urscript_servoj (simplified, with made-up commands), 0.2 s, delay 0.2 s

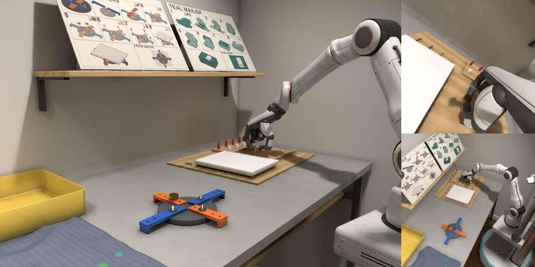R joints 13 24 96 21 33 -53, 728 -81 34, 0 0 -100, 99 17 0, 9, tips 24 45 154, 25 86 157, 9 64 89, -14 61 79, -31 59 72. Torso joints 368. Base. Camera -263 913 358, 81 -56 -18, -57 -82 0
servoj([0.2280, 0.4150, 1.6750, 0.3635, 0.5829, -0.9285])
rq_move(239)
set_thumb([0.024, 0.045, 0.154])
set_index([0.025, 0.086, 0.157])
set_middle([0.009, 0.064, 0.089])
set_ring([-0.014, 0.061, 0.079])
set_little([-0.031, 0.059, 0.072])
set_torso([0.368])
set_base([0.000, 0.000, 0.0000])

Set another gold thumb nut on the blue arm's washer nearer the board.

servoj([0.0894, 0.2178, 1.8331, 0.1941, 0.5731, -0.6646])
rq_move(255)
set_thumb([0.025, 0.052, 0.152])
set_index([0.026, 0.080, 0.154])
set_middle([0.009, 0.063, 0.090])
set_ring([-0.015, 0.061, 0.079])
set_little([-0.030, 0.059, 0.073])
set_base([0.000, 0.000, -0.0001])
